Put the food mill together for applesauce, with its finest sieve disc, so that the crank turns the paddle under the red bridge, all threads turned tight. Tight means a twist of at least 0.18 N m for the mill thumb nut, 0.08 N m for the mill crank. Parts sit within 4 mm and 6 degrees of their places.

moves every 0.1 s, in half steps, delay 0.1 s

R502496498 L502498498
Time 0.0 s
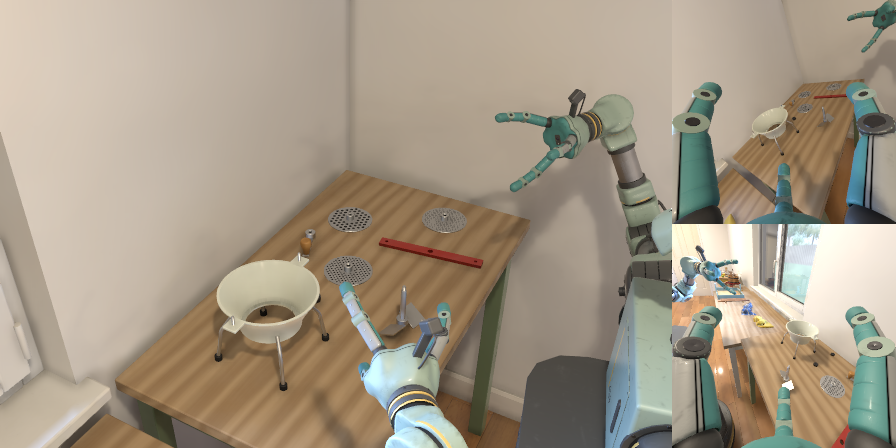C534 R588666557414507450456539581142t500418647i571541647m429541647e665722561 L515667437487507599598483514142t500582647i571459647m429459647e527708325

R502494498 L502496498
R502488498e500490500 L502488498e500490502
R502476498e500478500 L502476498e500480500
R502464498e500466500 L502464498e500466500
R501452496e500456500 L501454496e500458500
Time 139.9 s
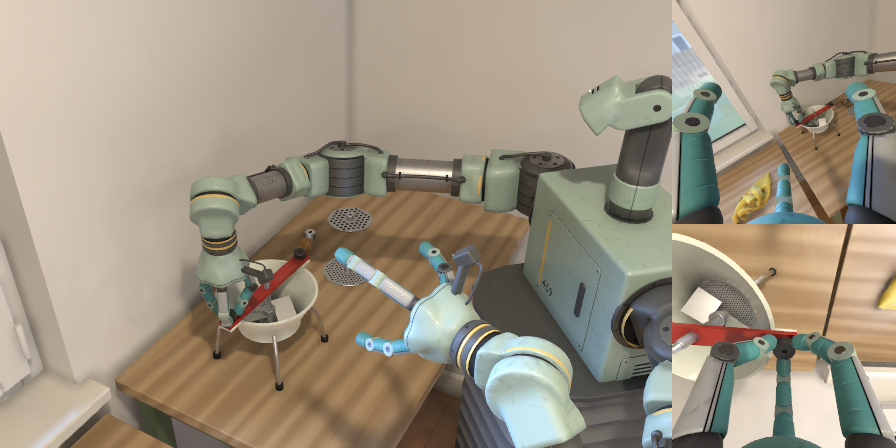C534 R449716501500600500416500446021t500482646i516509646m484509646e502668546 L512642429440507579578483561142t500582647i571459647m429459647e578683338

R502496502500490500500t500499500i501501500m499501500
R502498502500480500500t500498500i502501500m498501500e498508490
R502498502500446500500t500497499i503502499m497501499
R502498502500408500500t500495500i504502500m495503500
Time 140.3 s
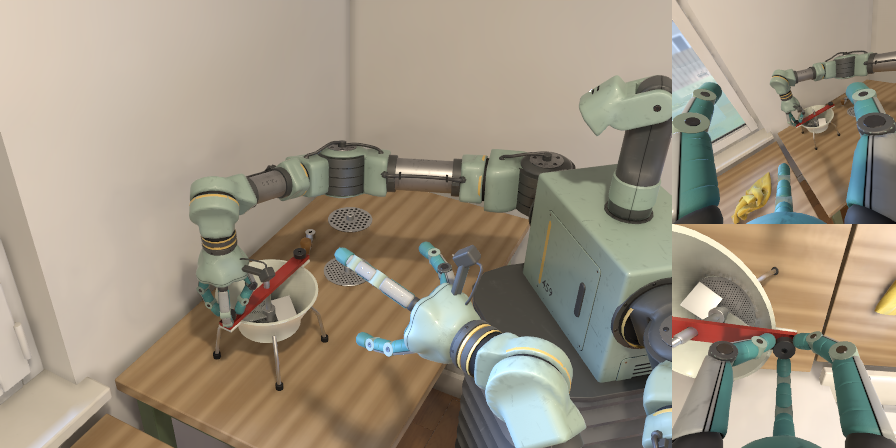C534 R449716501500600500420501440026t500479647i518511646m482510647e502667546 L512642429440507579578483561142t500582647i571459647m429459647e578683338

R504496501500382500500i504502500m496502500
R504496501500370500500i502501501m498502500
R504498501500368500500
R502498502500368500500
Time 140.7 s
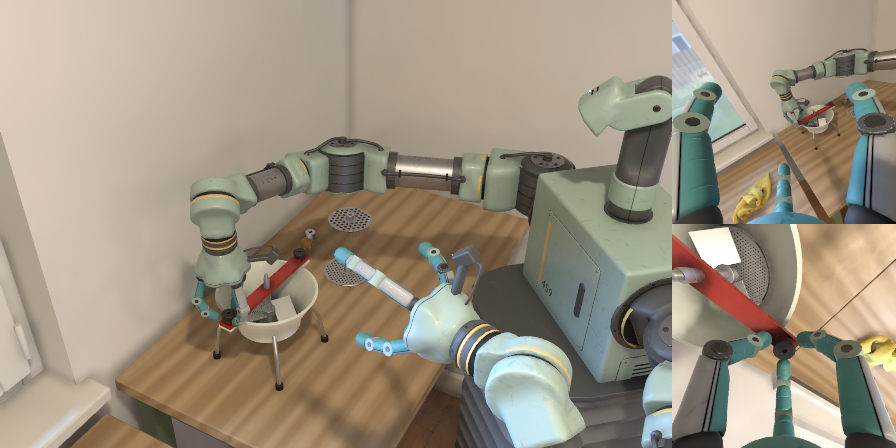C534 R449716501500600501475501403034t500475647i522513646m478512647e502665546 L512642429440507579578483561142t500582647i571459647m429459647e578683338

R502498502498368500500
R502498502498366500500
R502496502500366500500
R502496502500366500500
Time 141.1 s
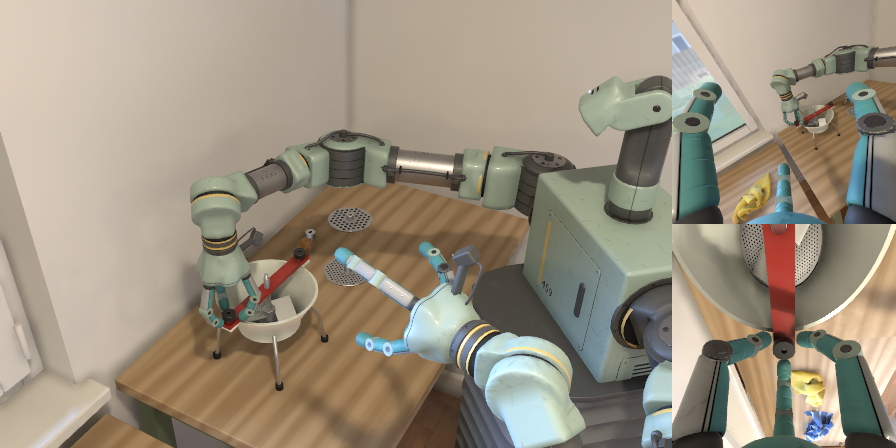C534 R449716501500600500551500414034t500475647i522513647m478513647e503662547 L512642429440507579578483561142t500582647i571459647m429459647e578683338

R504496501500368500500
R504498499500368500500
R504498501500368500500
R502498502500366500500
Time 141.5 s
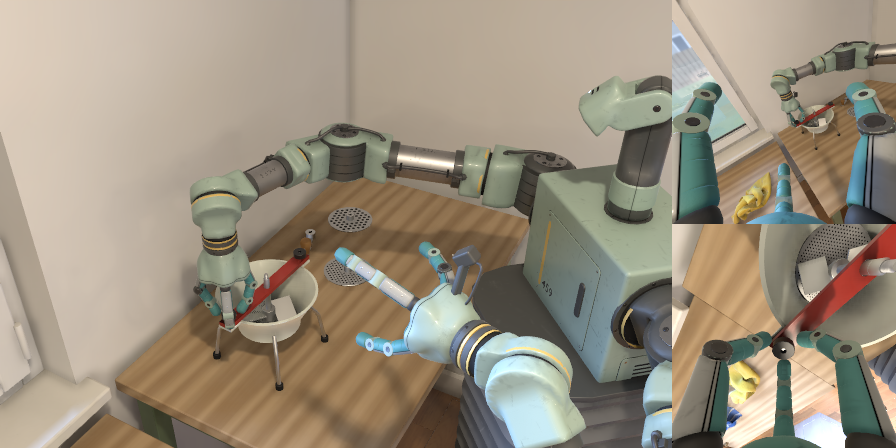C534 R449716501500600500597500475034t500475647i522513647m478513647e503659547 L512642429440507579578483561142t500582647i571459647m429459647e578683338

R502498502500366500500
R502496502500366500500
R502496502500368500500
R502498502500368500500
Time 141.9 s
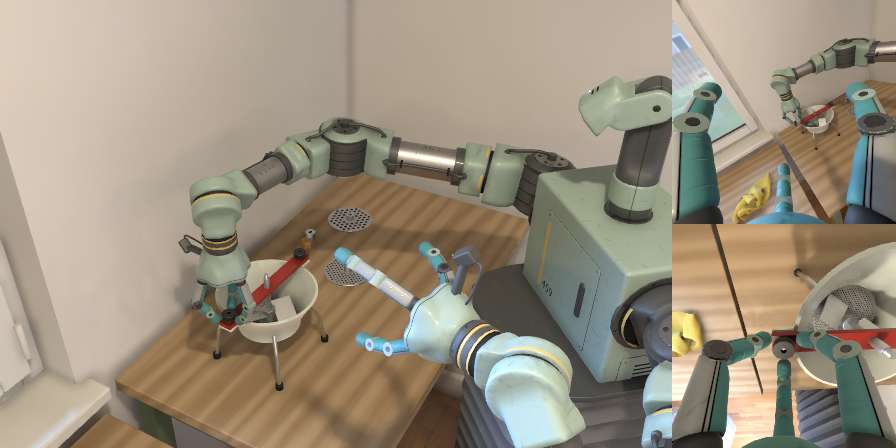C534 R449716501500600500586500551034t500475647i522513647m478513647e503656547 L512642429440507579578483561142t500582647i571459647m429459647e578683338

R502498502498368500500
R502496502498366500500
R502498502500366500500
R504498501500366500500
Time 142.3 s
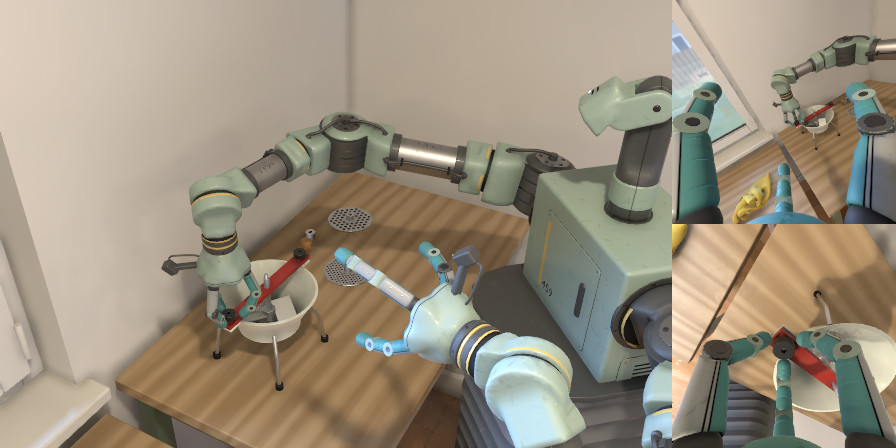C534 R449716501500600500525500597034t500475647i522513647m478513647e503653547 L512642429440507579578483561142t500582647i571459647m429459647e578683338

R502498502500366500500e498500490
R502496502500374500500
R502498502500410500500
hold
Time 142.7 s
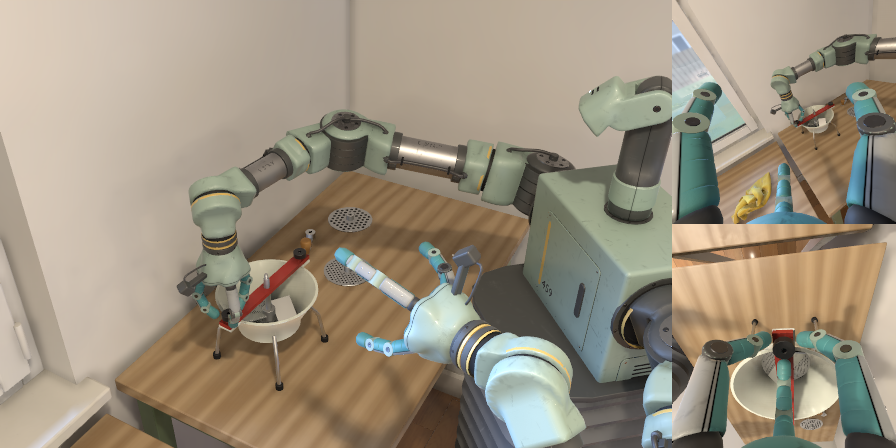C534 R449716501500600500451500587034t500475647i522513647m478513647e503652546 L512642429440507579578483561142t500582647i571459647m429459647e578683338

hold
hold
hold
R504496501500502500500t500505500i496498500m503498500
R504496499500504500500i495497500m504498500
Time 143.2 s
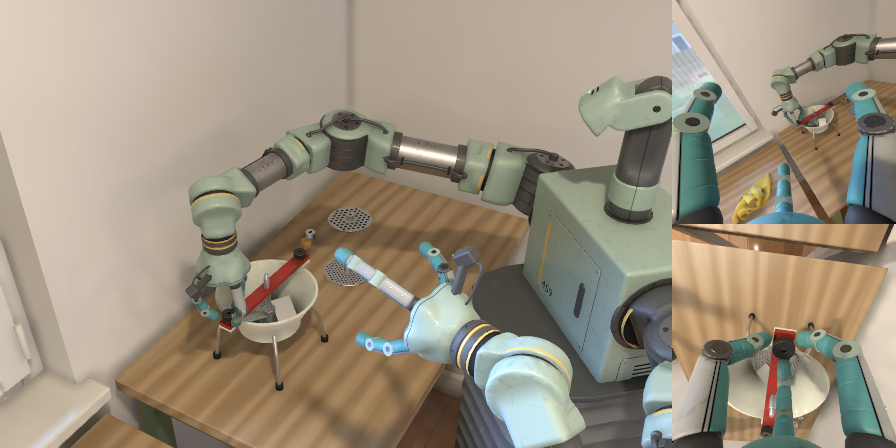C534 R449716501500600500441500581034t500475647i522512647m478513647e503652546 L512642429440507579578483561142t500582647i571459647m429459647e578683338

R502496500500506500500t500505500i495497500m504498500
R502496502500506500500t500505500i495497500m504497500
R502498502500508500500t500505500i499499500m504497500
R502498502500516500500t500501500i498499499m501500500
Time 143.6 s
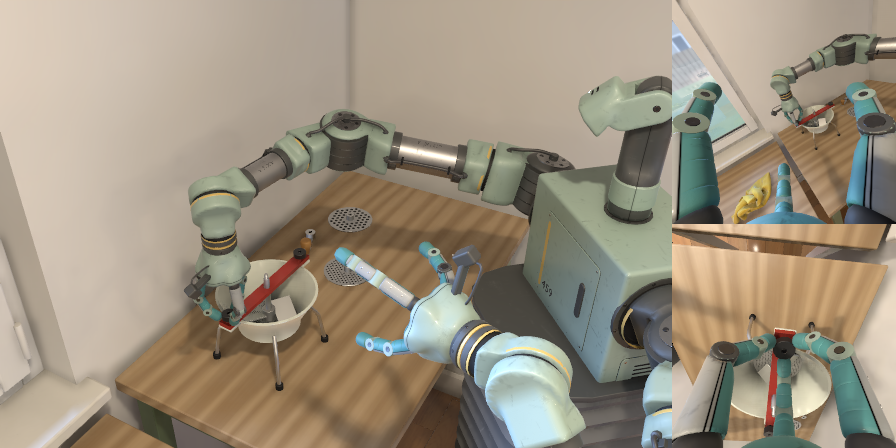C534 R449716501500600500443500582024t500481647i517510648m482510647e503652546 L512642429440507579578483561142t500582647i571459647m429459647e578683338

R502498502500550500500t500507496i489494494m509495495
R502498502500588500500t500513493i482490490m515491491
R502498502500616500500t500514493i482490490m515490491
R502498502500628502500t500513494
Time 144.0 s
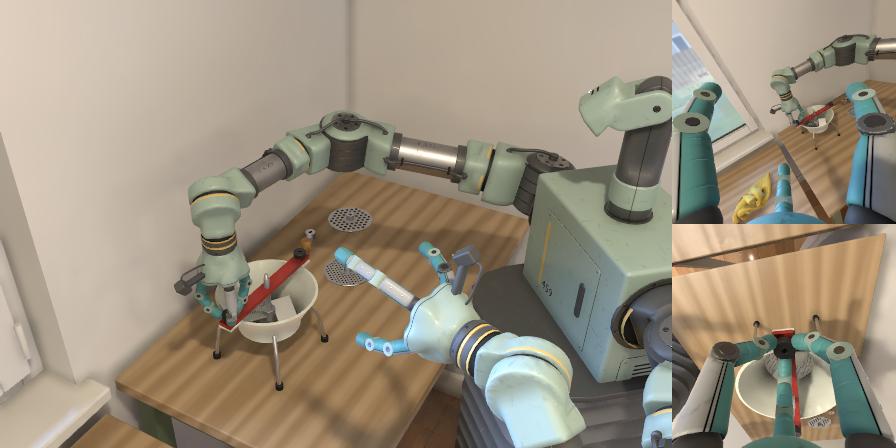C534 R449716501501600500473500596021t500482646i516509646m484510646e503652546 L512642429440507579578483561142t500582647i571459647m429459647e578683338

R504496501500632502500
R505496503500632502500i483491491
R504498501500632500500
R504498501500632500500i481491490m515490491
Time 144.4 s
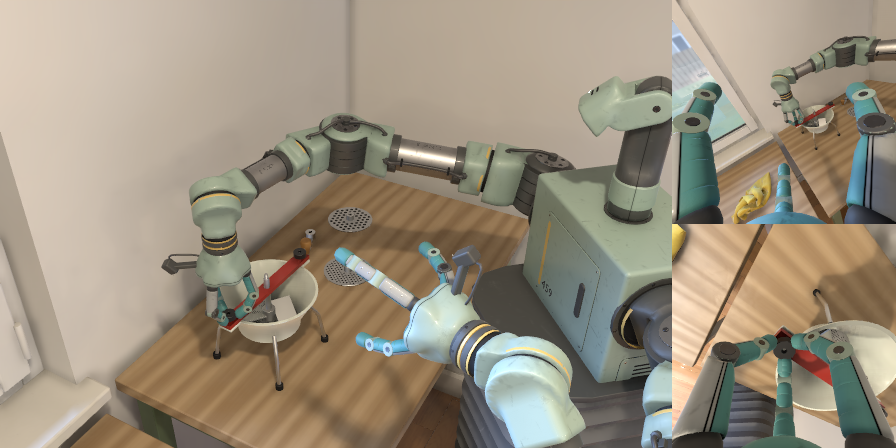C534 R449716501500600500548500588021t500482646i516509646m484510646e503654547 L512642429440507579578483561142t500582647i571459647m429459647e578683338

R504496501500632500500i482492491m514490492
R504496501500632500500
R504498501500632500500t500514493i481491490e497524494
R504498501500632500500t500515492i479490488m517488490
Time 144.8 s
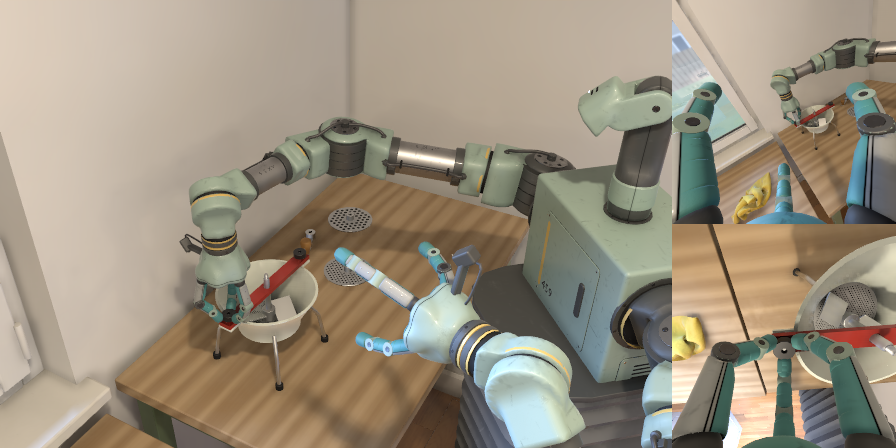C534 R449716501500600500596500529020t500482646i516509646m484510646e503656547 L512642429440507579578483561142t500582647i571459647m429459647e578683338

R504498501500630500500t500513494i483492491m514490492
R504496501500630500500t500515493i481490490m516489491
R504496499500632500500t500516492i479489488m518488489
R504498499500632500500t500515493i481490490m516490491
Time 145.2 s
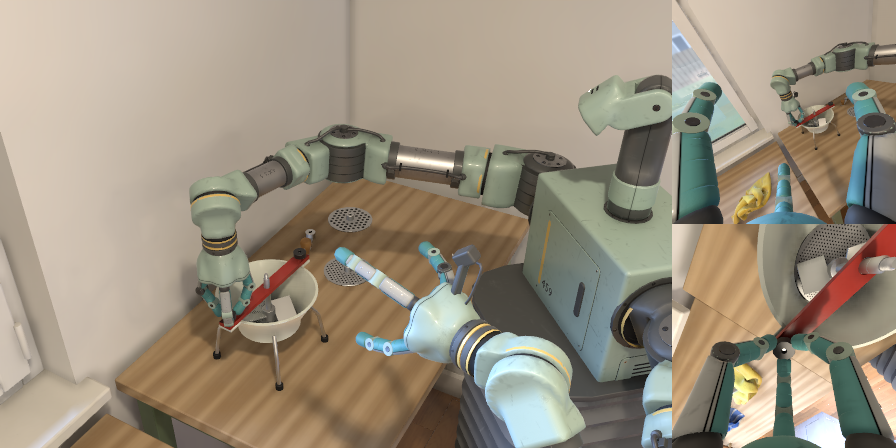C534 R449716501500600500589500455020t500482646i516509646m484509646e503659547 L512642429440507579578483561142t500582647i571459647m429459647e578683338

R504498499500632500500t500513494i483492491m514491492
R502498500500624500500t500515493i481491490m516490491
R502498500500588500500t500514493i482491490
Rt500513494i484492491m514491492
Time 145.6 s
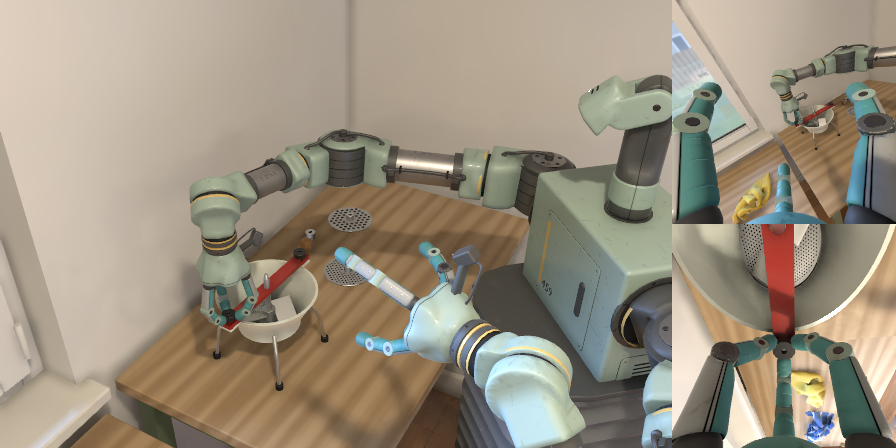C534 R449716501500600500534500406020t500482646i516509646m484509646e503662547 L512642429440507579578483561142t500582647i571459647m429459647e578683338

R502496500500516502500t500515493i481490490m516489491
Rt500513494i483492491m514490492
Rt500514493i482491490m515490491
Rt500516492i480490488m517489490
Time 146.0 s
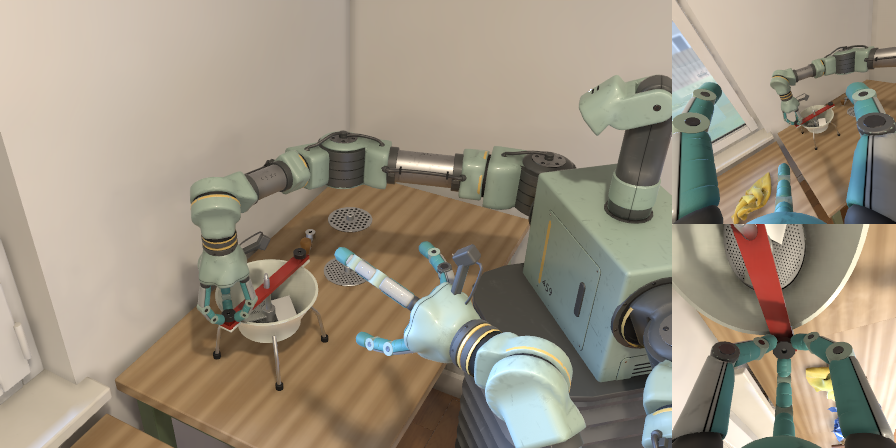C534 R449716501500600501521501402020t500482646i516509646m484509646e503662547 L512642429440507579578483561142t500582647i571459647m429459647e578683338

R502498502500506500500t500519490i476488485m521486487
R502498502500520500500
R502496502500534500500
R502496500500540500500
R502496500500542500500t500514493i482492490m515490491
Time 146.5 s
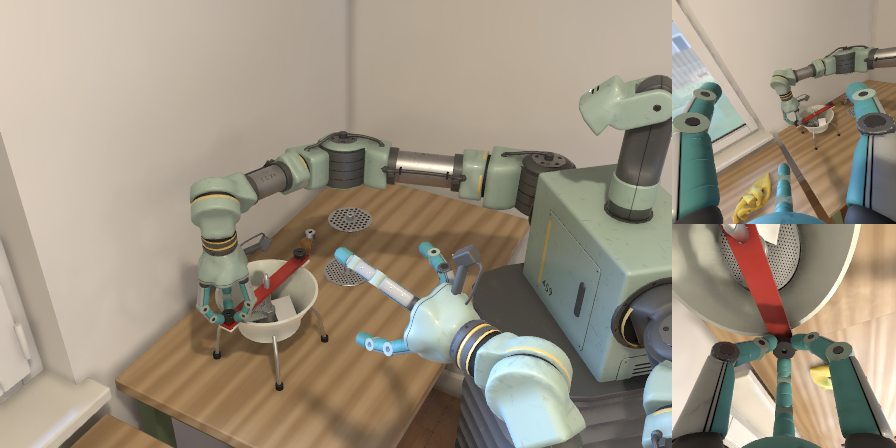C534 R449716501500600501512501401020t500482646i516508646m484509646e503663547 L512642429440507579578483561142t500582647i571459647m429459647e578683338

R502496500500542500500i481491490m515489491
R504496501498544500500t500517492i478490488m517488490
R504498501498544500500t500519491i476489486m519486488
R504498501500544500500t500519490i475489485m520486487
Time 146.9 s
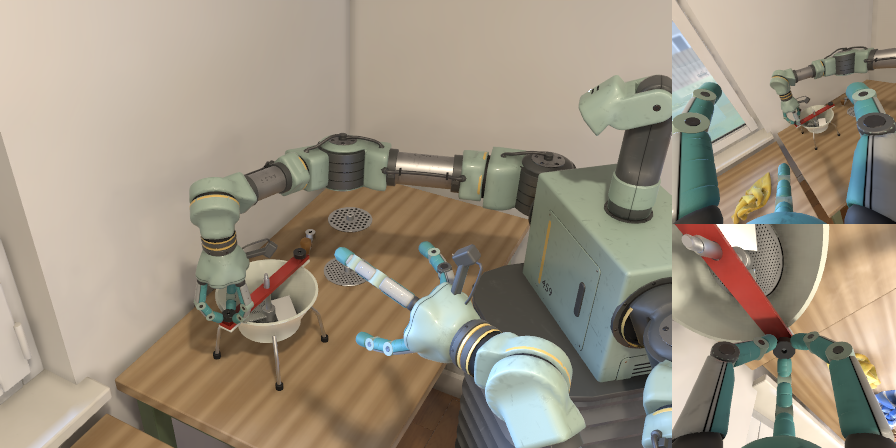C534 R449716501500600501487501401020t500482646i516508646m484510646e502664546 L512642429440507579578483561142t500582647i571459647m429459647e578683338

R502498500500542500500m520485487
R502496500500542500500
R502496500500542500500
R504496499500538500500
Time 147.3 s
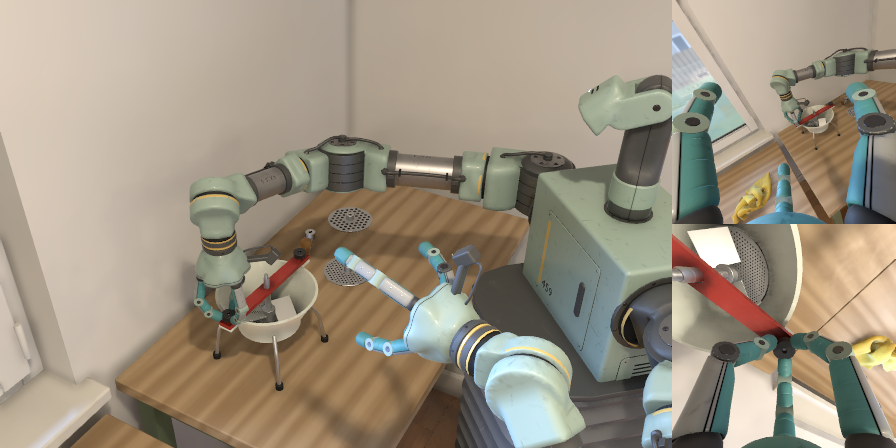C534 R449716501501600500463500407020t500482646i517508646m485510646e502665547 L512642429440507579578483561142t500582647i571459647m429459647e578683338

R504496499500530502500
R504496499500522502500i474491485m519483487
R504496499500516500500
R504496499500514500500
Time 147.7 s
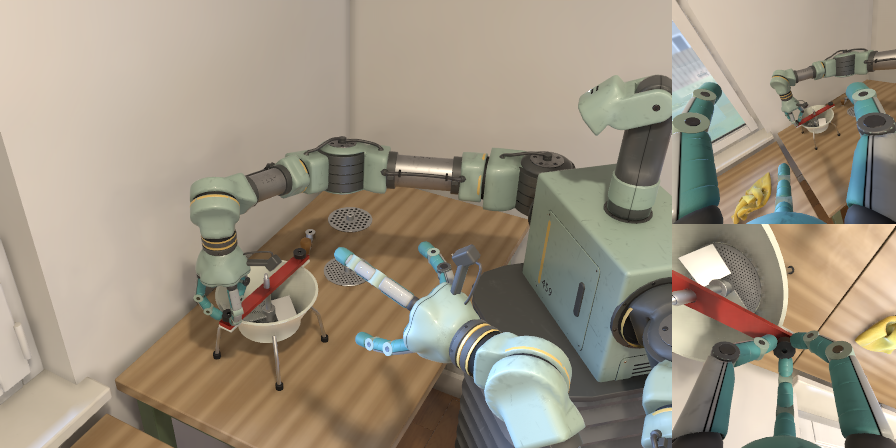C534 R449716501500600500446500416020t500482646i517507646m485511646e502666547 L512642429440507579578483561142t500582647i571459647m429459647e578683338

R502496500500514500500
R504496499500516500500
R504496499500516500500t501519490i473492485m518482487
R504496499500516500500
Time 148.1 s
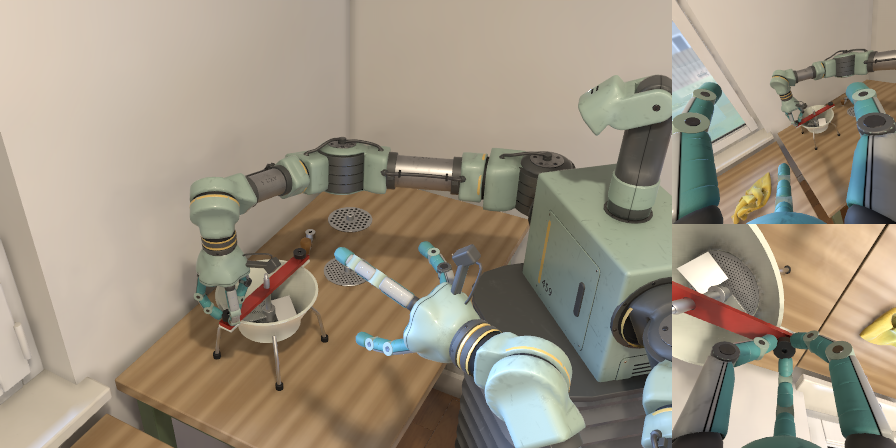C534 R449716501500600500439501421020t500482646i517507646m486511646e502666546 L512642429440507579578483561142t500582647i571459647m429459647e578683338

R504498499500516500500
R504496499500516500500
R504496499500514500500t501519490i472493485m517481487
R502496500500514500500
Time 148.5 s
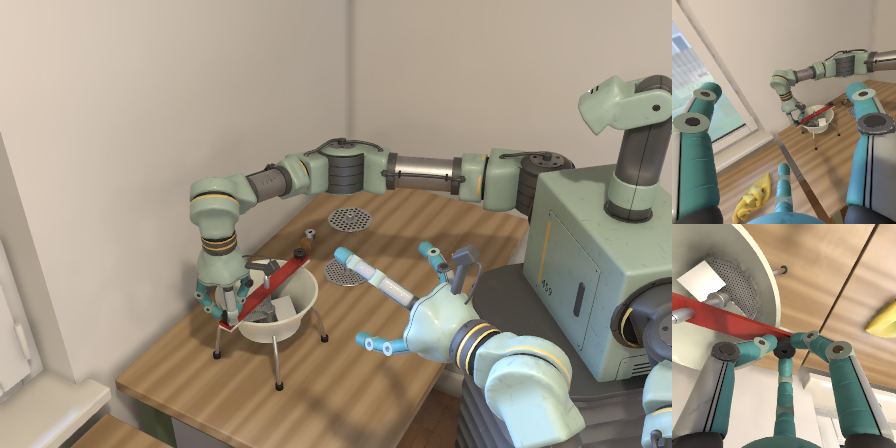C534 R449716501501600500432501426020t500482646i517507646m485511646e502666546 L512642429440507579578483561142t500582647i571459647m429459647e578683338

R504498501500500500500
hold
hold
Rt501519489i472493484m517480486
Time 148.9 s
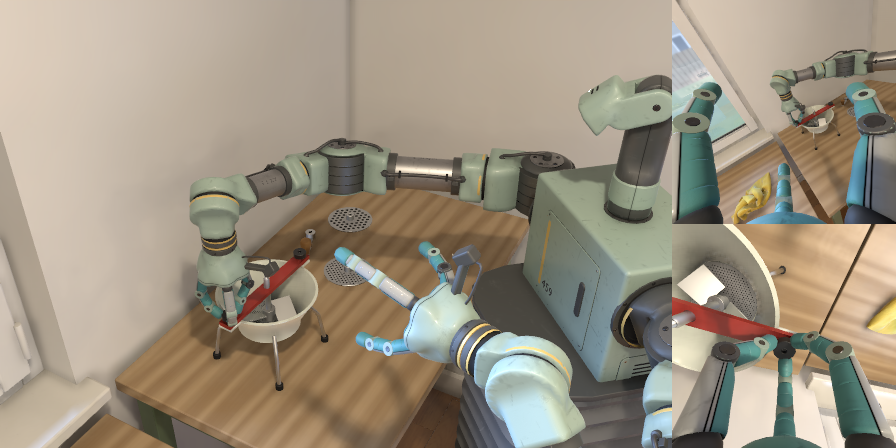C534 R449716501501600501431501428020t500483646i516508646m485510646e502666546 L512642429440507579578483561142t500582647i571459647m429459647e578683338

hold
hold
R502496500500510500500t501519490
R502496500500522500500
R502496500500524500500
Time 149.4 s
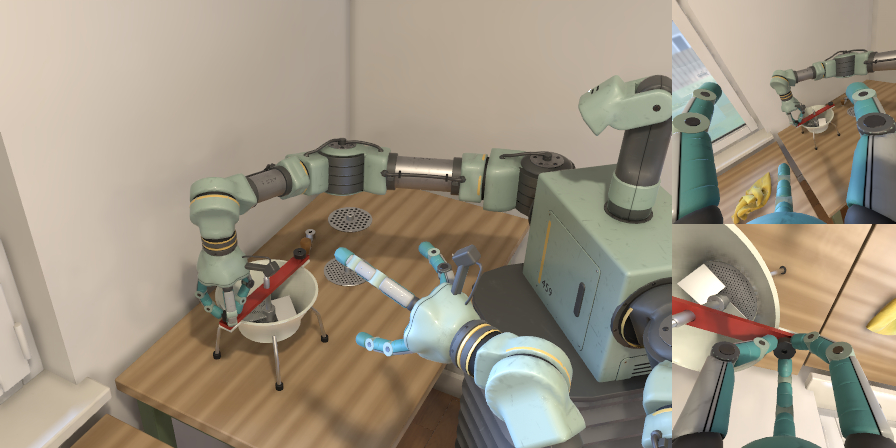C534 R449716501501600501430501429020t500483646i516508646m485510646e502666546 L512642429440507579578483561142t500582647i571459647m429459647e578683338

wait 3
Rt501518491i473492485m518481487
Rt500509496i487496494m509491495
Rt500499500i500501500m500500501
Rt500499500i501501500m498501500
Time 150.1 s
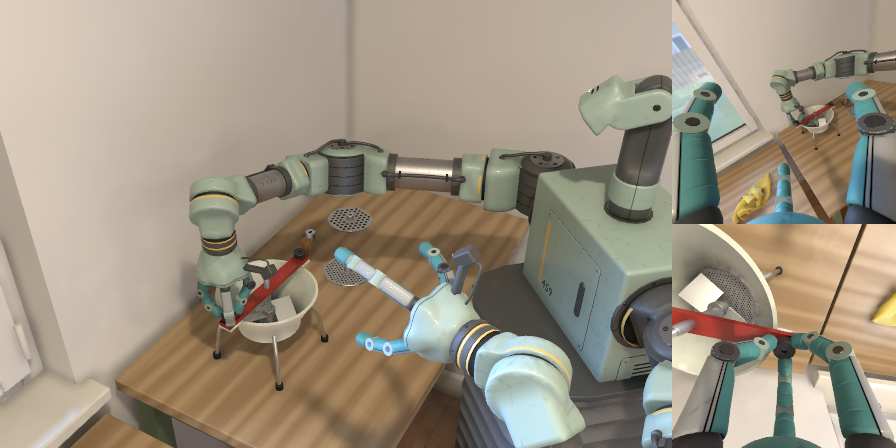C534 R449716501501600500424501435020t500482646i517508646m485510646e502667546 L512642429440507579578483561142t500582647i571459647m429459647e578683338

Rt500498500i501502500m497501500
R504498501500502500500t500497499i502503499m496501499
Rt500492500i507506500m492503500
Rt500491500i507505500
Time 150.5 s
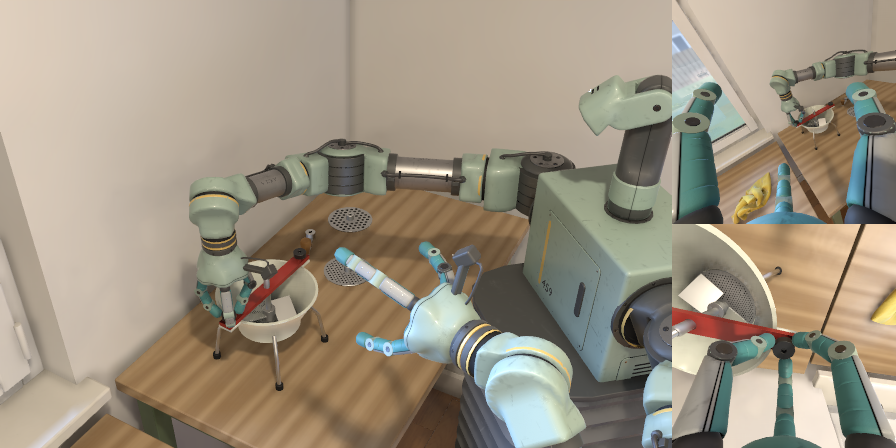C534 R449716501501600501424501435026t500479646i519509646m482512646e502666546 L512642429440507579578483561142t500582647i571459647m429459647e578683338

hold
Ri503502500m497501500
Ri501501500
hold
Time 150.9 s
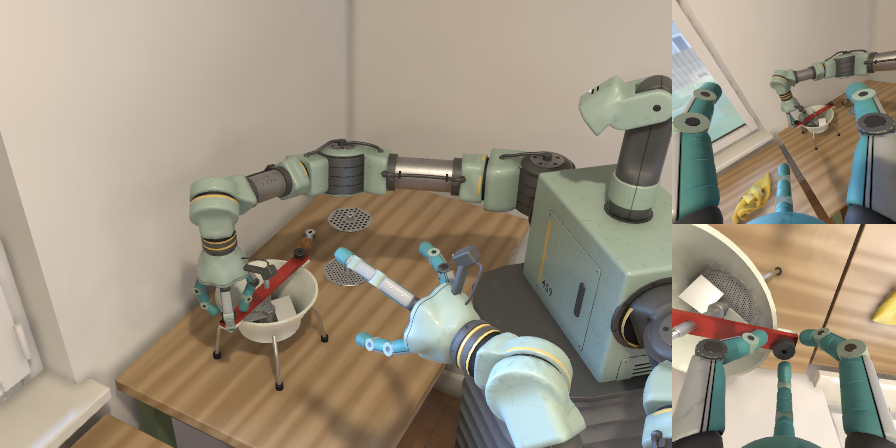C534 R449716501501600501424501435043t500470646i526514647m475515646e502667546 L512642429440507579578483561142t500582647i571459647m429459647e578683338

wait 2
R503456504
R506418513501498504500
R520406548502492514500
R538430589506484523500
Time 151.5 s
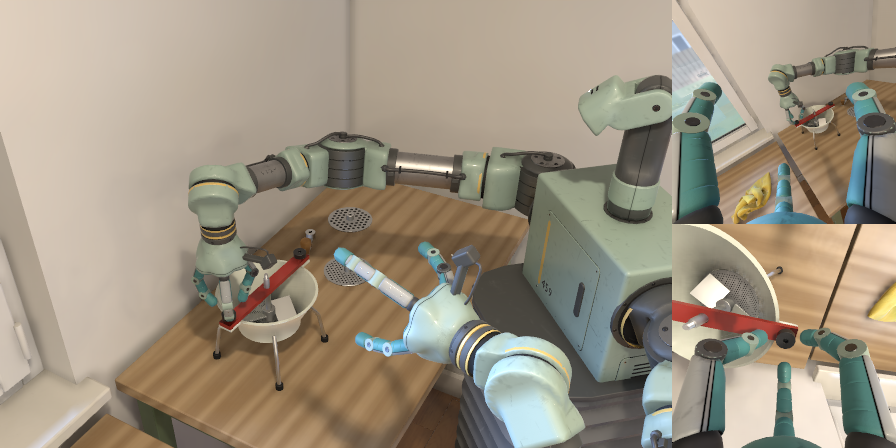C534 R449709502500600501424500435044t500470646i526515647m474515646e502663546 L512642429440507579578483561142t500582647i571459647m429459647e578683338

R554460625509476533500
R559480645512472537500
R562492652514472538500
R562498652516472538500
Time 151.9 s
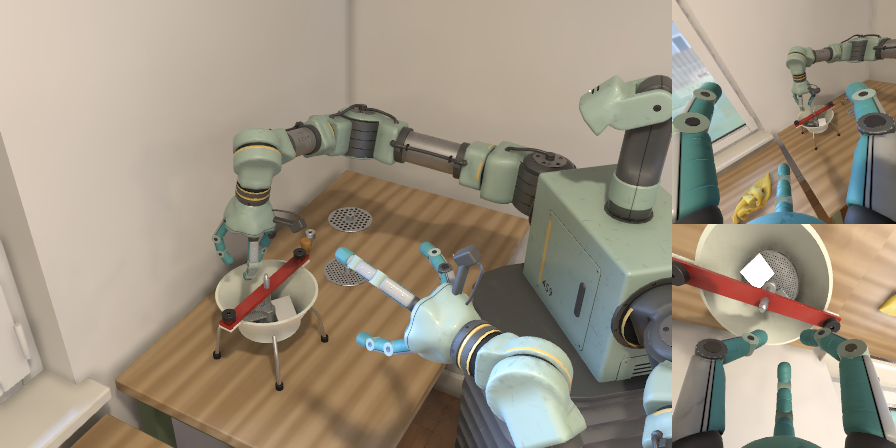C534 R457702523480598505435490425044t500470646i526515647m474515646e511660569 L513642429440507579578483561142t500582647i571459647m429459647e578683338

R564502648518474536500
R563510646519474531500
R561526644522476521500
R559542643524476510500
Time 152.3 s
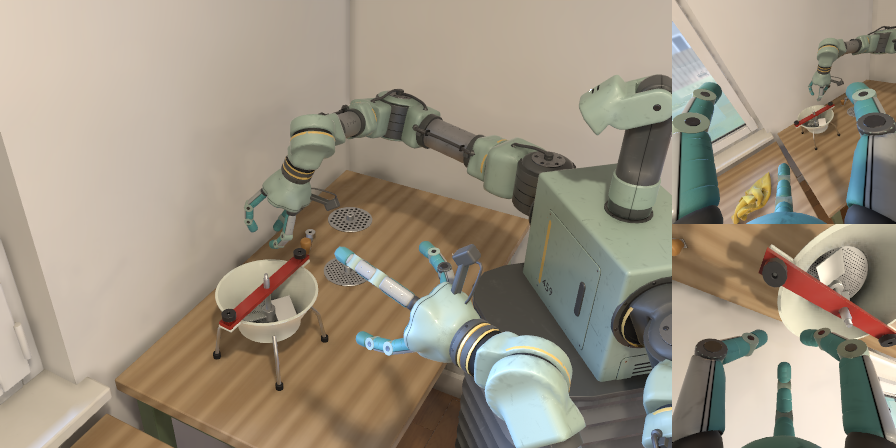C534 R466703549459591509450486415044t500470646i526515647m474515646e530663595 L512642429440507579578483561142t500582647i571459647m429459647e578683338

R554558637527478502500
R551568634526480496500
R551574630525482492500
R551576630525482490500
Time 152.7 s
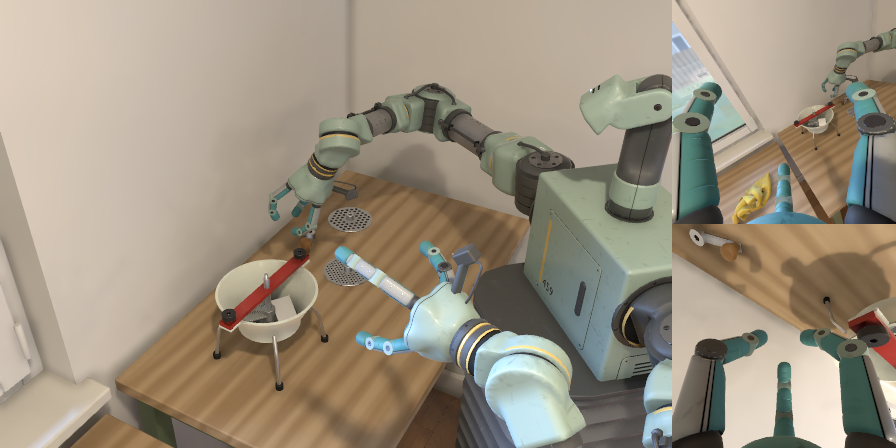C534 R475713573456588517462498408044t500470646i526515647m474515646e551666609 L512642429440507579578483561142t500582647i571459647m429459647e578683338

R553576629524482488500
R551576630526482488500
R551576630526482488500
R550574628524484488500
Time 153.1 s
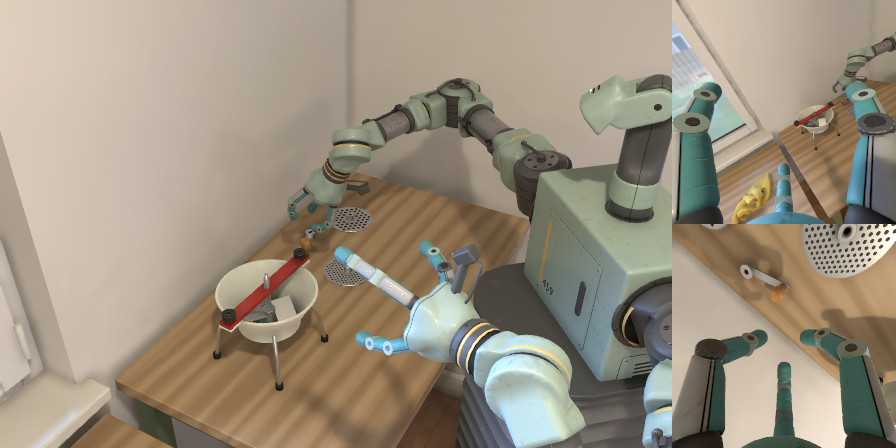C534 R483727595459588525472515405044t500470646i526515647m474515646e567666615 L512642430440507579578483561142t500582647i571459647m429459647e578683338

R546564614520486489500
R539554595517488491500
R526534561511492494500
hold
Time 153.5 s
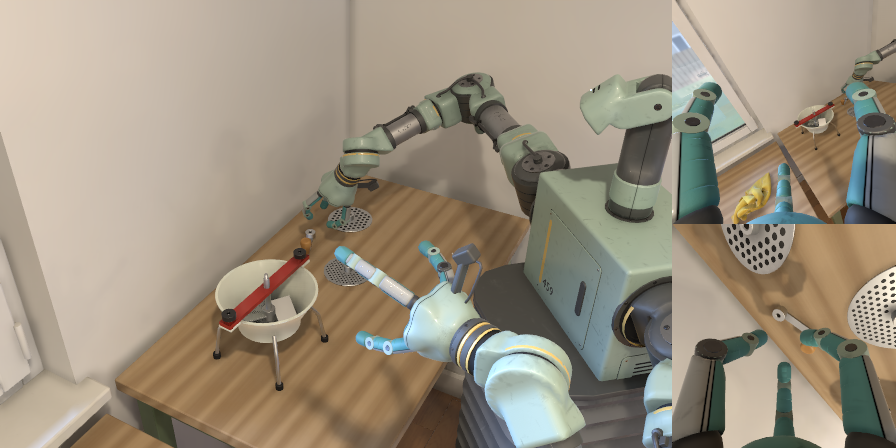C534 R490738615462587532482527406044t500470646i526515647m474515646e575664617 L512642430440507579578483561142t500582647i571459647m429459647e578683338

hold
hold
hold
hold
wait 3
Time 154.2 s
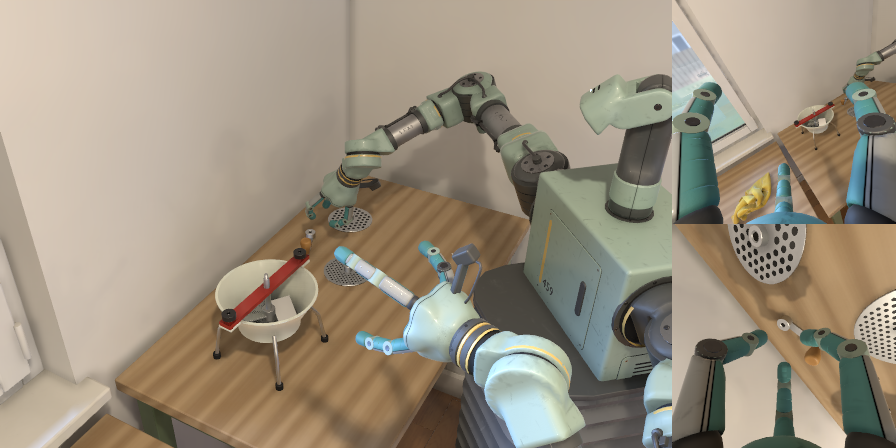C534 R491739617463587533483529406044t500470646i526515647m474515646e576664617 L512642430440507579578483561142t500582647i571459647m429459647e578683338

R501496496
hold
R501496496
hold
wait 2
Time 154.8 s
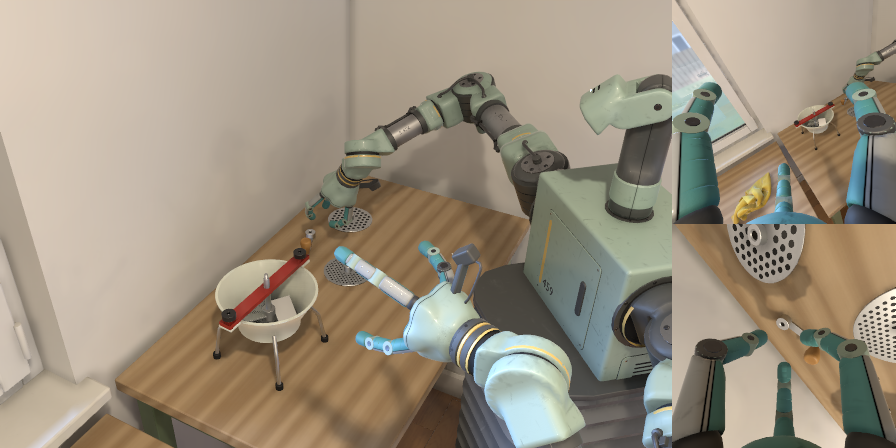C534 R491739617463587533483529406044t500470646i526515647m474515646e576664617 L512642430440507579578483561142t500582647i571459647m429459647e578683338

R491506509490500487500
R481516519478500475500
R466524528468498463500
R462530530461498458500
